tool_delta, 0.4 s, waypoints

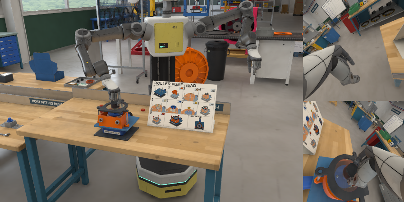R -232 592 1541, -1 100 0, 65 0 -76, 29, tips 13 19 134, 17 80 135, 7 48 68, -11 46 61. L 656 478 1770, -1 100 0, -18 0 98, 24, tips 14 -23 134, 16 -79 135, 7 -47 80, -11 -44 72. Base. Camera 1638, -1 35 93, 100 2 0

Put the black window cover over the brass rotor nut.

R498500503499496498485t499528493i503471492m500500500r500499500 L500500500500500500499t500500501i500500499m500500501r500500500 B500500500
